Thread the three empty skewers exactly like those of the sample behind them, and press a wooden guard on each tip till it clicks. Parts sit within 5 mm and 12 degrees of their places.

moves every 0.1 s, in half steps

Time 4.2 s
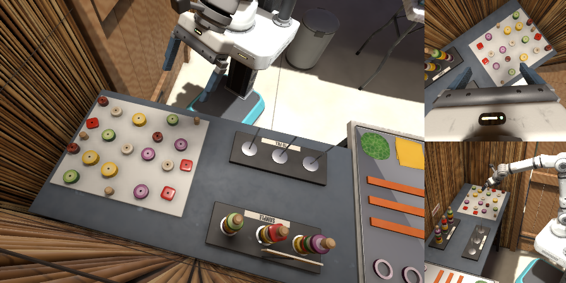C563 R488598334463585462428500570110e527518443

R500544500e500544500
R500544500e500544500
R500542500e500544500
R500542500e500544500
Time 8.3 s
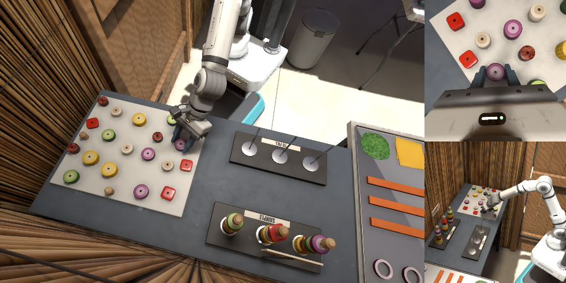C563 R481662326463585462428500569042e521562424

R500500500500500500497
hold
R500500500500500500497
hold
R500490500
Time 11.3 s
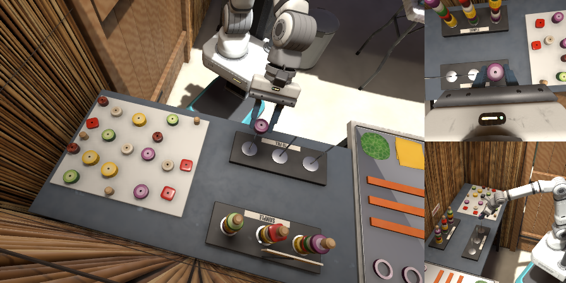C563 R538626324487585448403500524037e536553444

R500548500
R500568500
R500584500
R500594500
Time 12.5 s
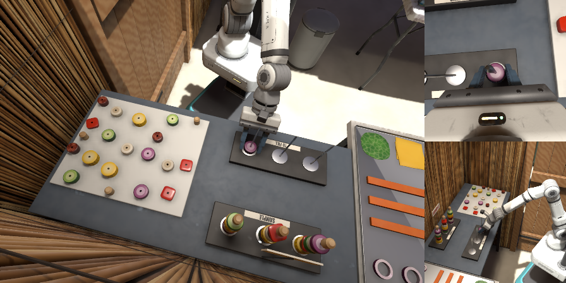C563 R538659324487585448403500523050e537558431

hold
hold
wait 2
R502484510
R503468520
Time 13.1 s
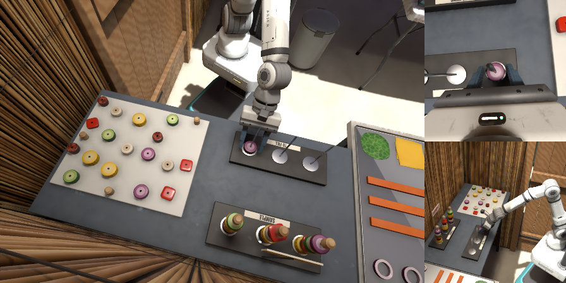C563 R538657325487585448403500523052e537557432

R505452530
R506448534500502500497
R497460529
R482476523500504500500
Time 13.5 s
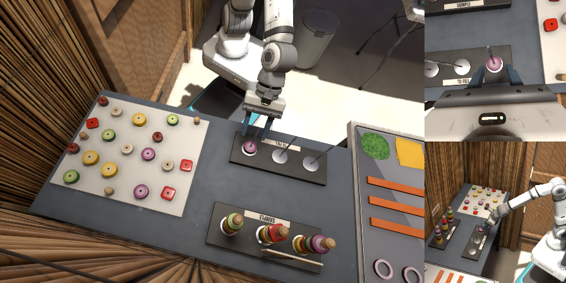C563 R538649331487585448403500524049e536554441

R460492517502508500500
R442494514500512500500
R418498508500516500500
R400502495500520500500
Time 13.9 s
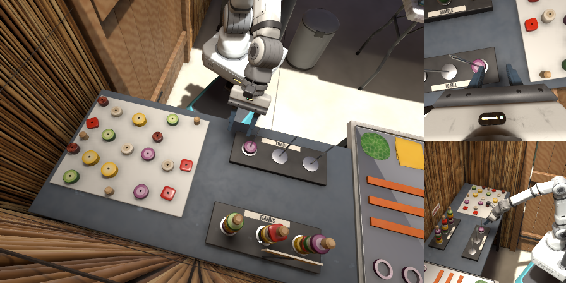C563 R525648333483585450406500533049e534553444

R390508476500522500500
R392510459500524500500
R394512451500524500500
R396512449500522500500
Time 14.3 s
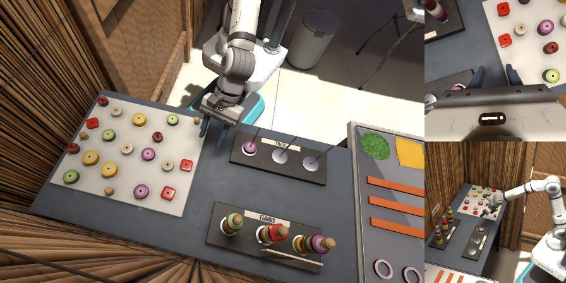C563 R506649326476585453411501546049e529556435

R396512449500522502500
R396512449500522502500
R403510452498520502500
R411510456498518500500
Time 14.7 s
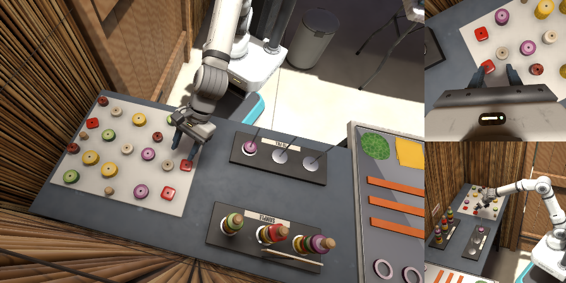C563 R485652316469585457419500558049e522562423

R434506467498514500500
R456506479500510500500
R478500490
R493498497
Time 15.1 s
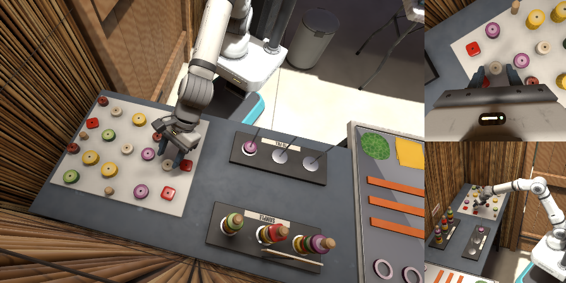C563 R475653310466585460423500564049e517567417

hold
hold
hold
R497510494
R492522489500500500497
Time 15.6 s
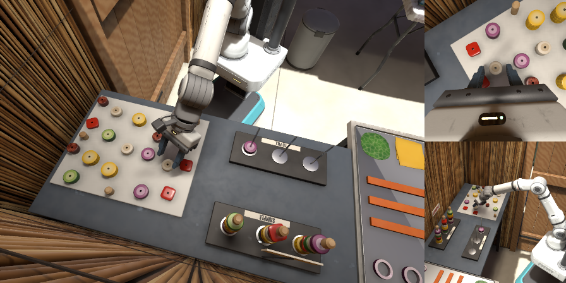C563 R475653310466585459423500564049e517567417

R490534488
R492536491
R495532497500500500497
R498524498
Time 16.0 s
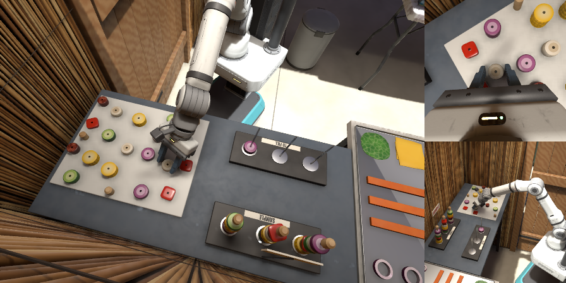C563 R473661308466585460423500564043e516570413

R500510500500500500497
hold
R500500500500500500497
hold
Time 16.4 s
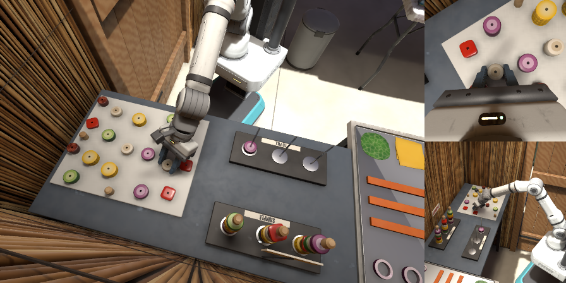C563 R473662308466585460423500564037e516571412

R500500500500500500497
hold
R500498500500500500497
R500490500
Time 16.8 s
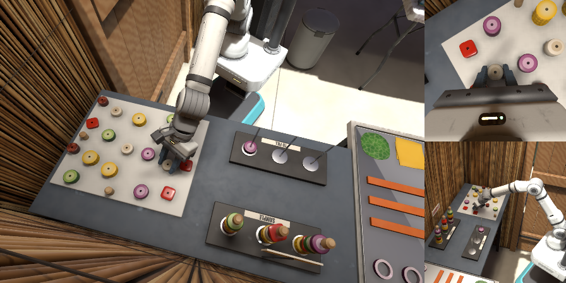C563 R473662308466585460423500564034e516571412

R500476500
R507452503498500500497
R517430505
R538422510500494502500
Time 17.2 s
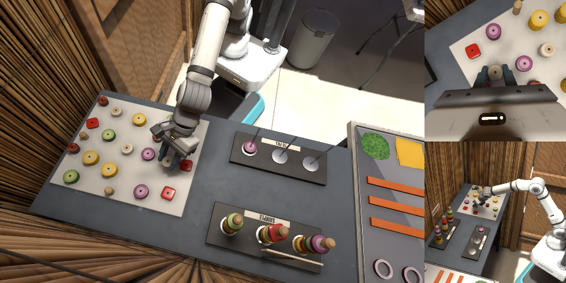C563 R474654309466585459423501564033e517568416

R565430515500486500500
R587442520500480500500
R597446524500478500500
R601448523502478500500
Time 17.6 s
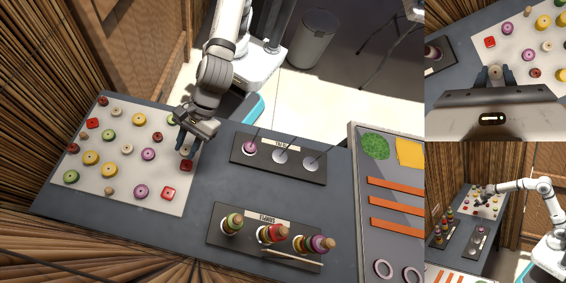C563 R490641312471585455416500555033e524561425

R601450522502480500500
R599450524500480500500
R599450524500478500500
R599448524500478498500
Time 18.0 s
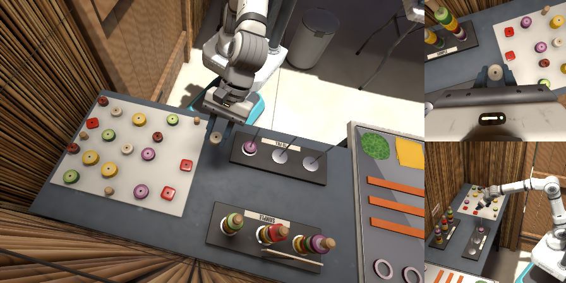C563 R510631317477585452409500542033e530556435

R599450522500478498500
R597460522500480500500
R593476523502482500500
R578492519502486500500
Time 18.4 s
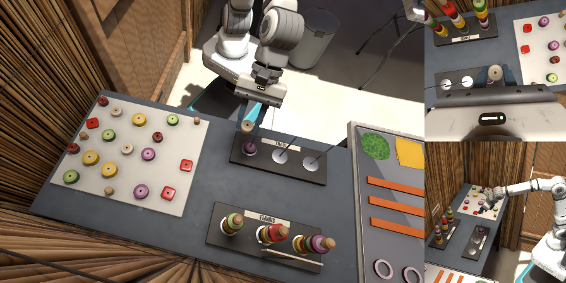C563 R530622322484585449404500529033e534553443

R555504513500490498500
R532508507500494498500
hold
hold
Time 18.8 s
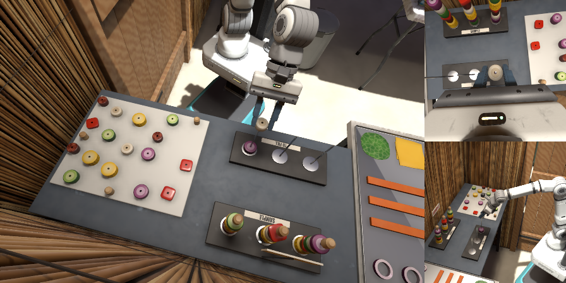C563 R538623324488585449403500524033e536553444

hold
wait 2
R500502500
R500506498
R500516498
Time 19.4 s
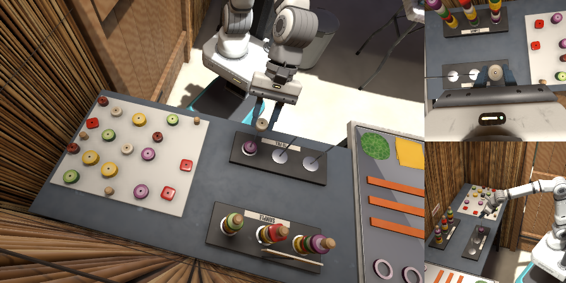C563 R538624324488585449403500524033e536553444

R500526498
R500544500
R500560500
R500584500
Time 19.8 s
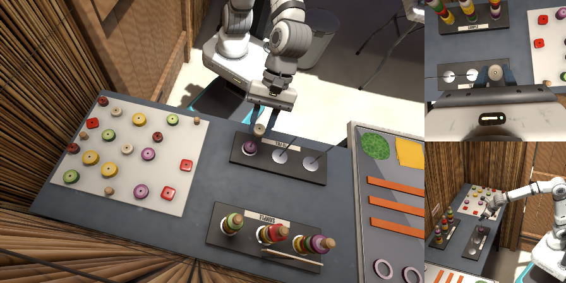C563 R538632323488585449403500524033e536553442

R500596500
R502594500
R502578500
R500554502
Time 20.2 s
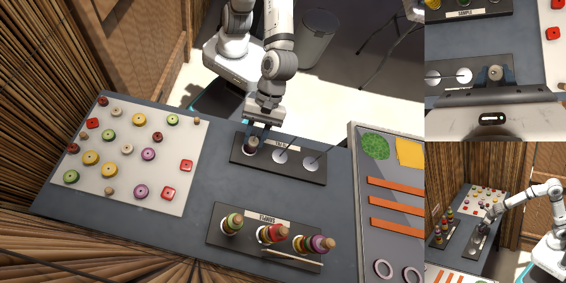C563 R538650323488585449403500524033e537556435

R500532500500498500515
R500514502
R500504500
hold
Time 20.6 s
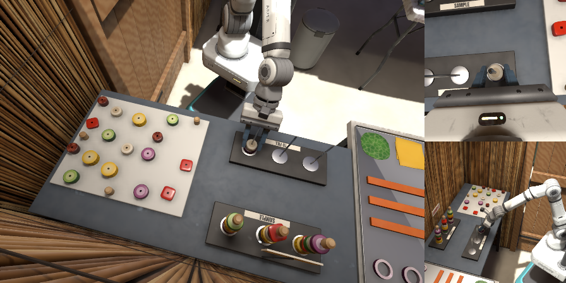C563 R538655324488585449403500523043e537557433

hold
hold
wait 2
R502484510
R504466522
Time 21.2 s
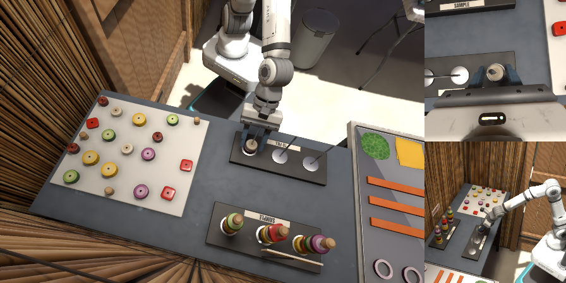C563 R538654324488585449403500523048e537556434

R500450535
R488448538500502500497
R458462540500512500500
R427480539500522500500
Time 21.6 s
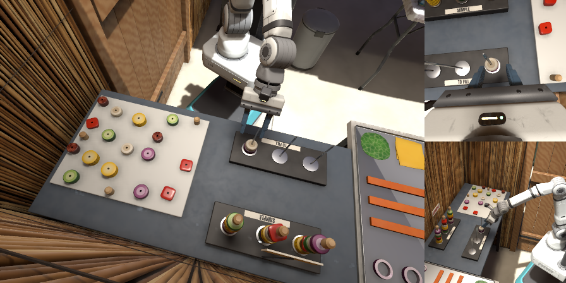C563 R536645330487585448403500524048e535553444

R400498535500528500500
R386504533500530500500
R379508527500530502500
R377510519500530502500
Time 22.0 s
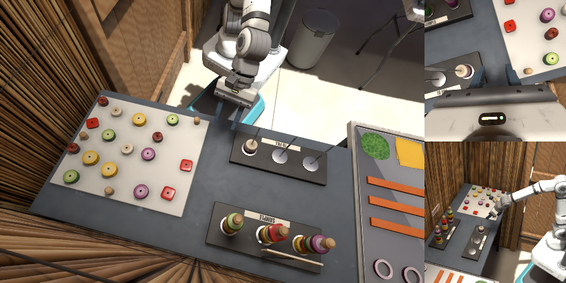C563 R513645338477585452411501545045e531552448

R378514510500532502500
R377516503500532500500
R377520494500532500500
R378522486500532500500
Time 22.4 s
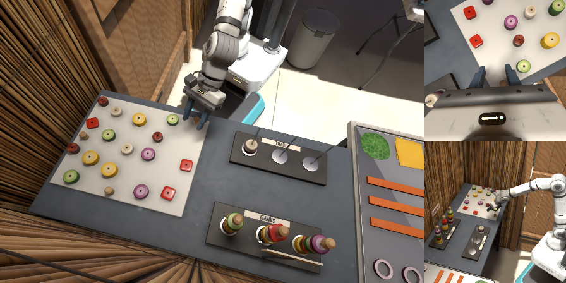C563 R491647339468585458421501561045e526553443

R385524481500530502500
R397522481500528502500
R422518483500520502500
R449512488500514502500
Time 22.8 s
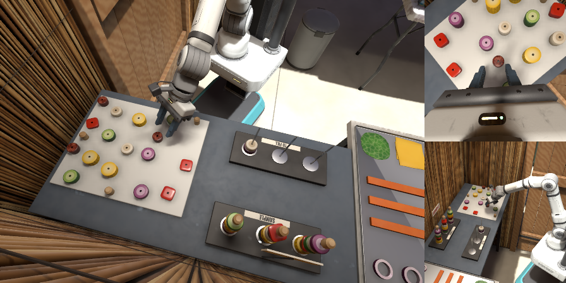C563 R468653335460585466435500576045e519558432

R477504494
R491500497
R500500500500500500500
hold
hold
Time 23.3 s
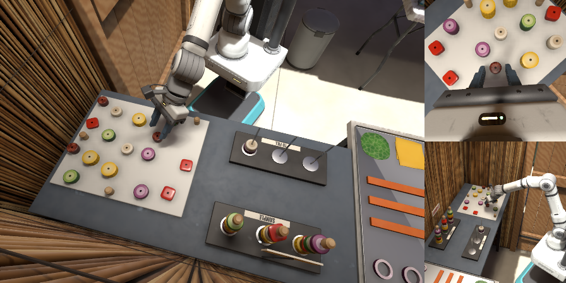C563 R465653334459585467438500578045e517559430

R495510495
R488520492500500500497
R488532490
R491536493
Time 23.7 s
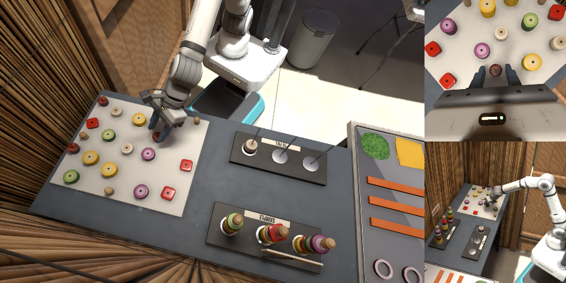C563 R463657333459585467438500578043e516561428

R495532497500500500497
R498524498
R500512500500500500497
hold
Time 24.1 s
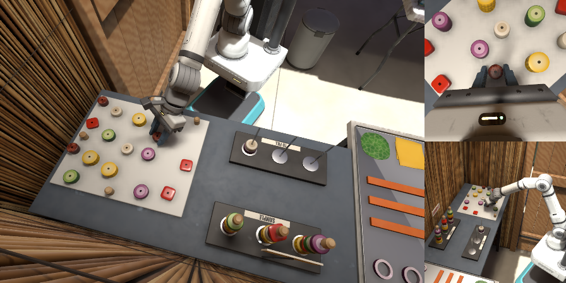C563 R462662332459585467438500578037e515562425

R500498500500500500497
hold
R500498500500500500497
hold
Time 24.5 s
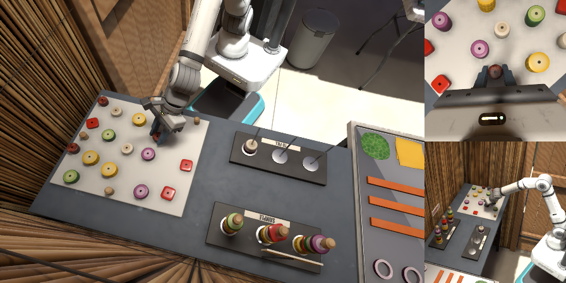C563 R462662332459585467438500578032e515562425

R500498500500500500497
R500484500
R502466500
R510442500
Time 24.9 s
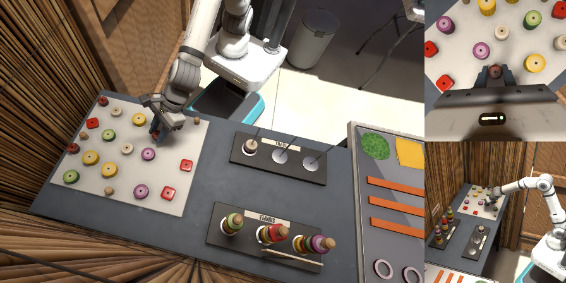C563 R463658332459585467438500578032e515562426

R524428498498498500500
R550430494498490500500
R574442492500480500500
R589452489502474500500
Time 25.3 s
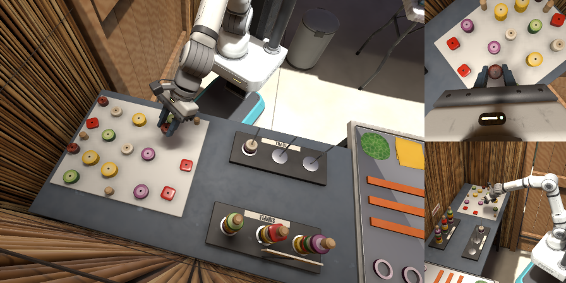C563 R474645331462585463431500572032e520557433

R600454489500472500500
R604456489500472500500
R606456488500474500500
R603456487500474500500
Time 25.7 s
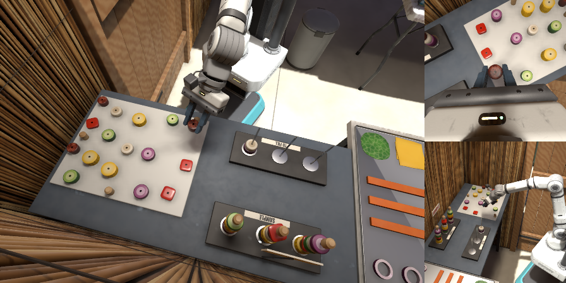C563 R495636329469585457419500558032e527554440

R605454486500474498500
R606454488500474498500
R604454489500472500500
R600458489500472500500
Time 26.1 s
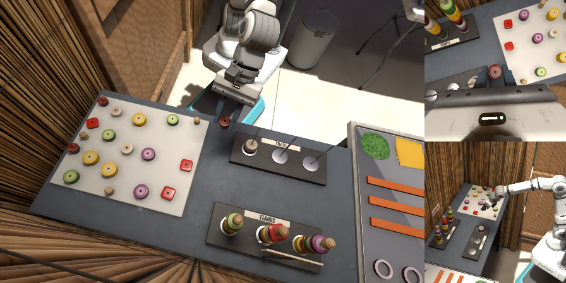C563 R516626326477585452409499542032e531553444

R597462488500472498500
R591476489500476498500
R584490492502480500500
R566502493500486500500
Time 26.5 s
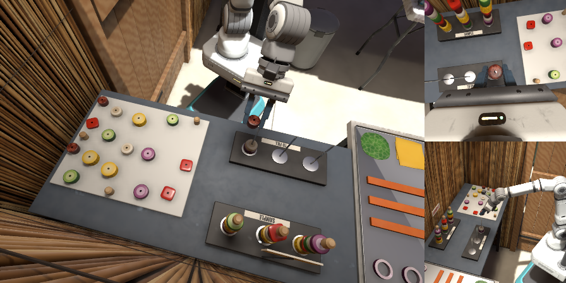C563 R534622324486585449404500527032e535552445

R546508494500490500500
R522508498
hold
hold
hold
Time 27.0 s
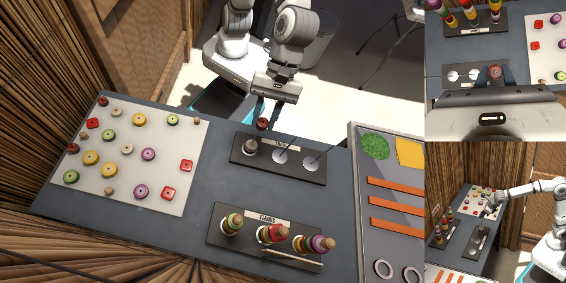C563 R538623324487585449403500524032e536553445

hold
R500504500
R500510498
R500516498
R500522500
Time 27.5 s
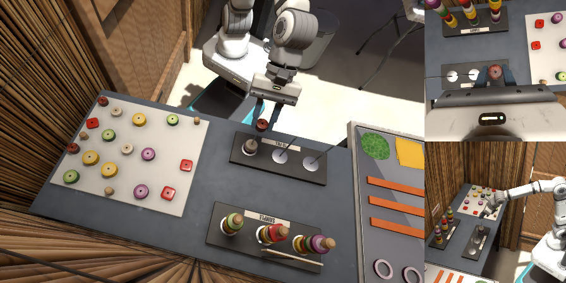C563 R538625324487585449403500524032e536553444

R500536502
R500552500
R500572500
R500584500
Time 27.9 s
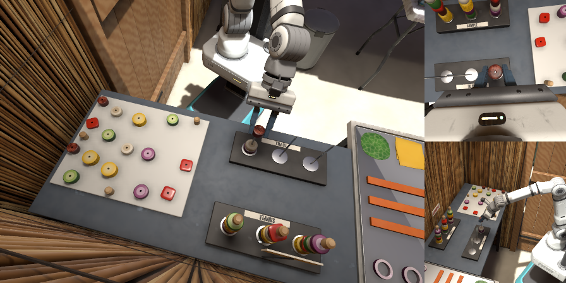C563 R538635324487585449403500524032e536554441

R500580500
R500566500
R500544500
R500528502500498500511
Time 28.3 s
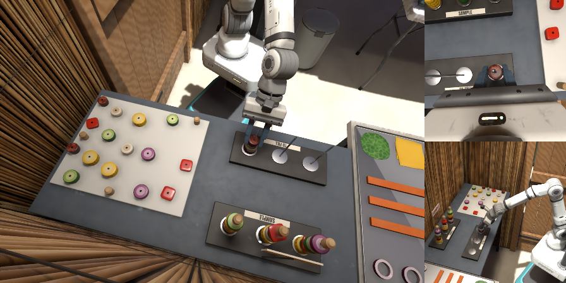C563 R538649324487585449403500524032e537556436

R500512500
hold
hold
hold
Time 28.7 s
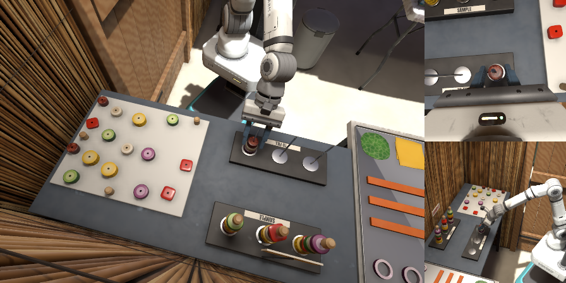C563 R538651324487585448403500523043e537556435

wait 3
R504488512
R507476527
R512458545
R513450553500502500506
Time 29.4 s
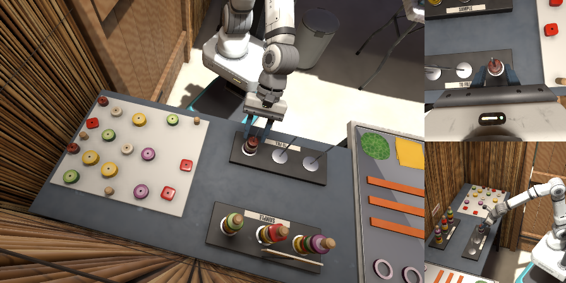C563 R539646329487585448403500523043e537554441

R506456546500504500500
R495470529500506500500
R486486513502510500500
R480492503500514500500
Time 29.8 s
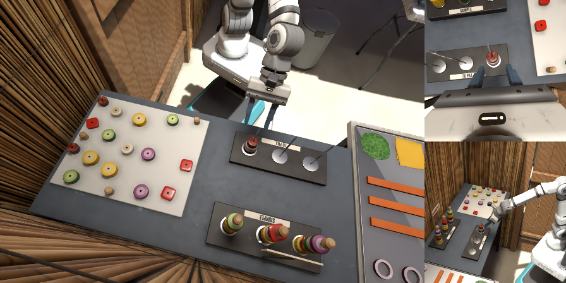C563 R539639335485585449404500527049e536551449

R478496500500516500500
R475498498500516500500
R466500493500522500500
R456500489500528500500
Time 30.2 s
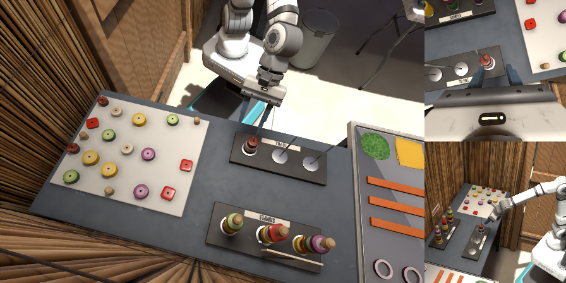C563 R533639335479585451408500539049e536552448

R445502485500534500500
R440504484500538500500
R438506480500540500500
R439508478500540500500
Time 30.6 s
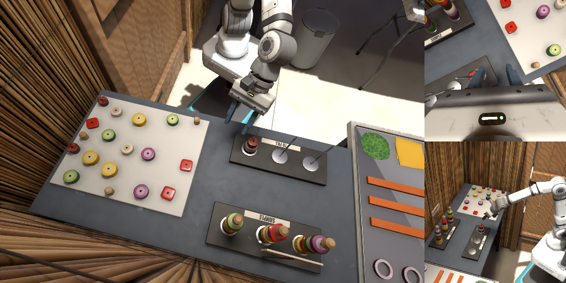C563 R522640331468585458421500561049e535553442

R446510479500540500500
R454510481498538502500
R460510480498538502500
R460510480500538500500
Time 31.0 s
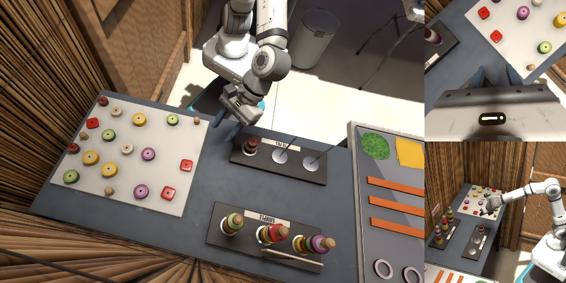C563 R512642327457585468440500580049e534557432

R462514478500540500500
R461514476500540500500
R463518472500538500500
R460520470500538500500
